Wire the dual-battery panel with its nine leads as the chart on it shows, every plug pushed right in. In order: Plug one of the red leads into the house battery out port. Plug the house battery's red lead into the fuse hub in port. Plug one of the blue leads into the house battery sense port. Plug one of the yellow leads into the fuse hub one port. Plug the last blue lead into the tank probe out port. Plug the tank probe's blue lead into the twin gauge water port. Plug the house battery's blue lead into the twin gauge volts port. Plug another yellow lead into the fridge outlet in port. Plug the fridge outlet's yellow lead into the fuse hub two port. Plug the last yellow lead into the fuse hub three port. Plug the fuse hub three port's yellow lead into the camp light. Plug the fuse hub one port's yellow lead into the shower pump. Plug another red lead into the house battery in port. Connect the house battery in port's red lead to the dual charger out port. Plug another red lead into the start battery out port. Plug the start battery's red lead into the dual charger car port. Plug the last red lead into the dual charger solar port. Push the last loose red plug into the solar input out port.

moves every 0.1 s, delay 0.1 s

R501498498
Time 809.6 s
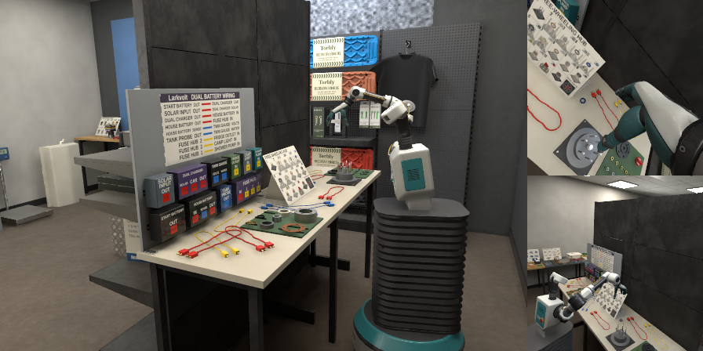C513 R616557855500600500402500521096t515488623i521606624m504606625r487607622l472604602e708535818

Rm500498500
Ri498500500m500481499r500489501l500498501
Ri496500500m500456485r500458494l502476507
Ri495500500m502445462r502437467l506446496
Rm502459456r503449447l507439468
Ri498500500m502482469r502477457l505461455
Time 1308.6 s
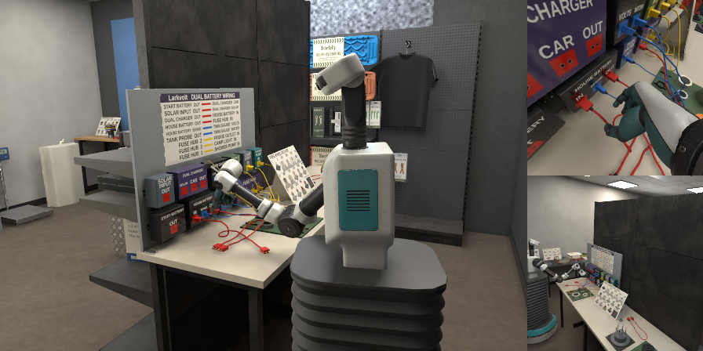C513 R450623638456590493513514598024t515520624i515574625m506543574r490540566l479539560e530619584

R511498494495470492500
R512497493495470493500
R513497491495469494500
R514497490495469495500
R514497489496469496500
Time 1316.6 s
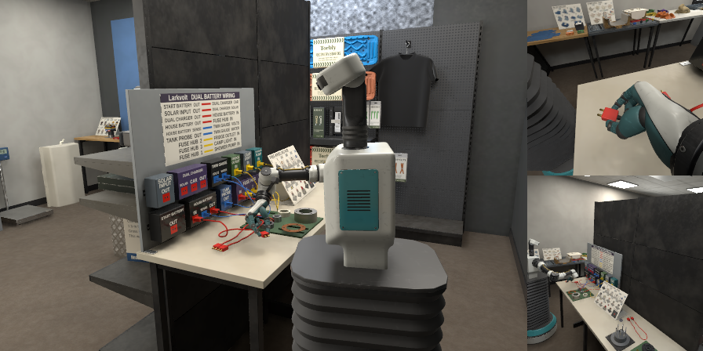C513 R500632595533576444414500449011t515528624i515564626m506546563r490542556l478542551e580582620

R481448509490506492500t502516496i503484495r500501500
R478446514495508492500t502519494i503481493
R476451519501511491500t502522493i504478492
R474461524506516490500t502525491i504475490
R473473527509520489500t503528489i505473488
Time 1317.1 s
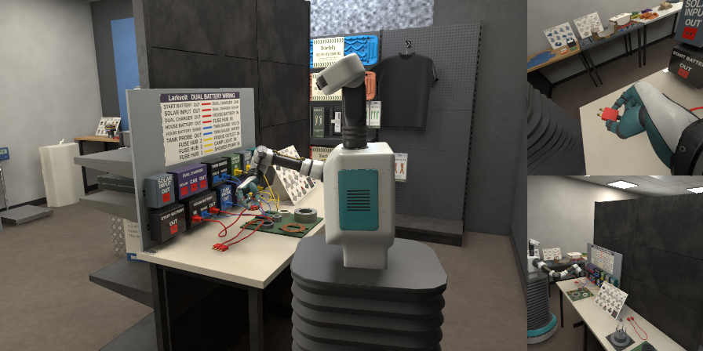C513 R490608601533566433408508462011t515528624i515563626m506546563r490543556l478542551e572584620

R474483527510522489500t504531488i506470487
R475491526511523490500t503530488
R476495526510524491500
R477497525509524492500
R478498525509525493500
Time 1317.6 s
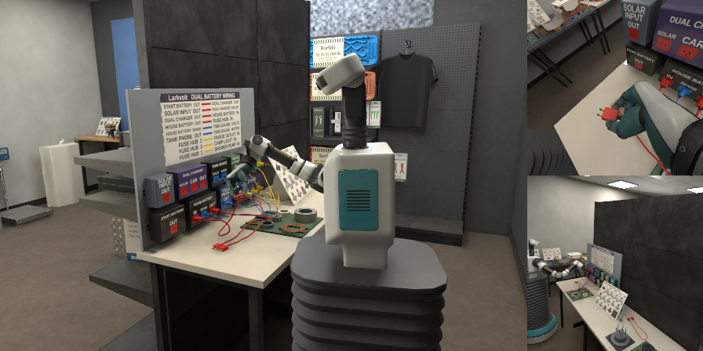C513 R476602615520572434404527501010t515529624i515563626m506546563r490543556l478542551e561589618

R478499524508526494500
R480499524507526495500
R481499523507526496500
R482500523506526496500
R482500522506527497500
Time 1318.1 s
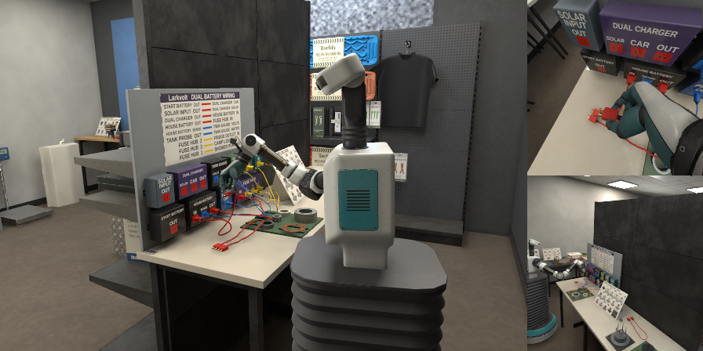C513 R465602627499579438417533544010t515529624i515563626m506546563r490543556l478542551e551593614

R483500521505527498500
R484499521505527499500
R485499520505526500500
R486499519505527501500
R487499518505527501500
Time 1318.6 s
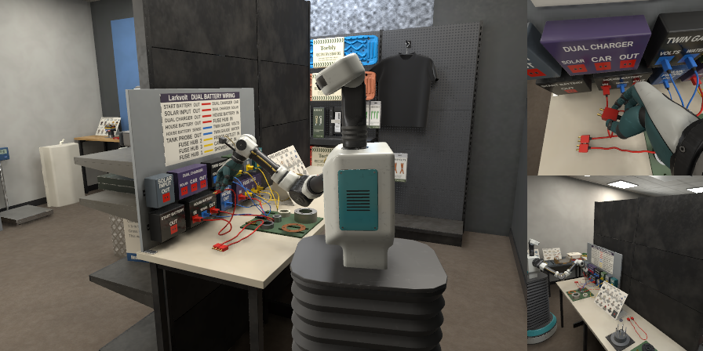C513 R455602638476583449445531577010t515529624i515564626m506546563r490543556l478542551e542598609

R488499517505527501500
R490498516505527502500
R491498515506527503500
R493498515507527503500
R494498513507526503500
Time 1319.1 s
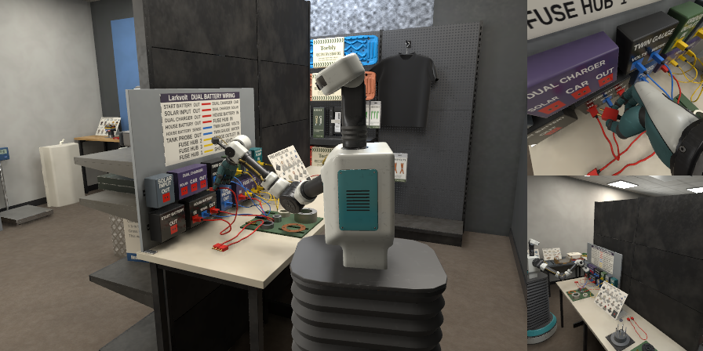C513 R449602648454584472484523596010t515529624i515564626m506546563r490543556l478542551e532602602

R495498511508526503500
R496497509509525503500
R497496508510525503500
R499496506511523504500
R500496505511521504500
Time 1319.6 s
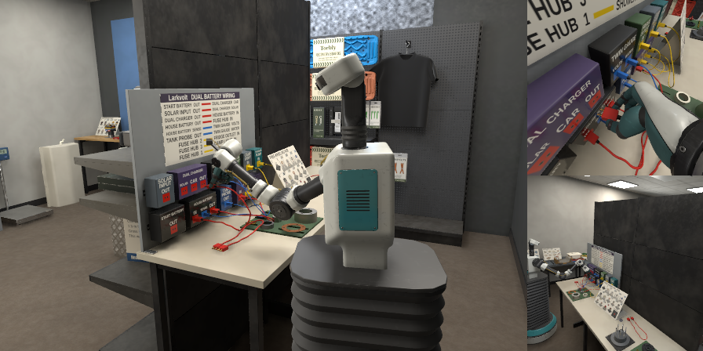C513 R446601655445583505525511596010t515529624i515564626m506546563r490543556l478542551e522605592

R501496503510517503500
R500496501507512502500
R500497499505507501500t502523492i504477491
Rt501514496i502485495m500500499r500501499
Rt501513496
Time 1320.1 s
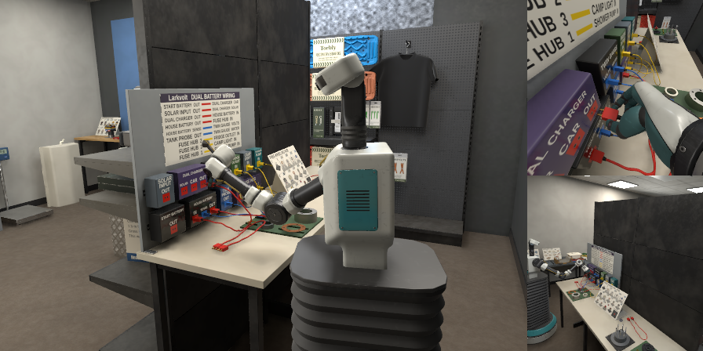C513 R445600657445579528546500589010t515529624i515564626m506546563r490543556l478542551e517607585

hold
hold
hold
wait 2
R499497500500501498500
R496497501499501495500
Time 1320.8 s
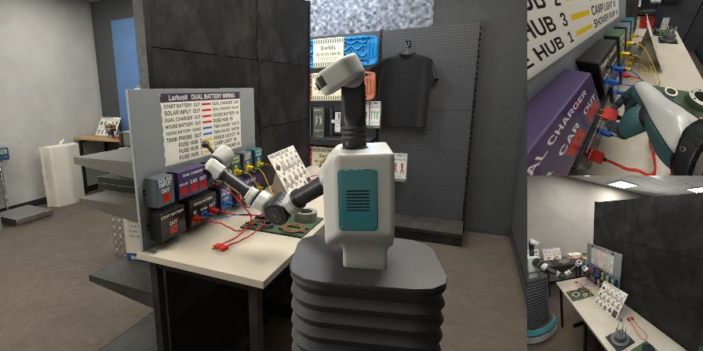C513 R446600657445579528546500589011t515528624i515564626m506545562r490544555l478542551e517608585

R494497502499501494500
R494498501499500494500
R496498501
hold
R499497500
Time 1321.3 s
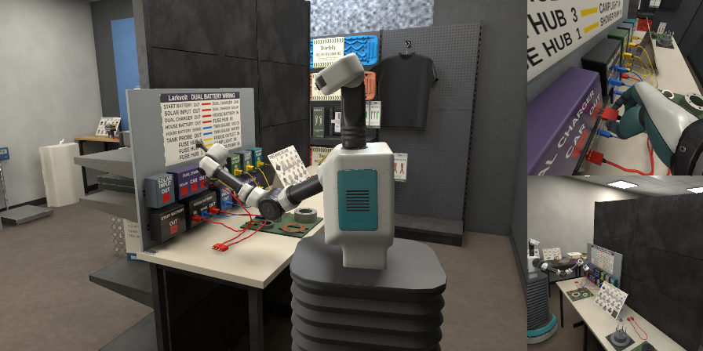C513 R443601658452583527546498589011t515528624i515564626m506545562r490544555l478542551e512603584

R499497500
R498498500
R498498499
R498498500
hold
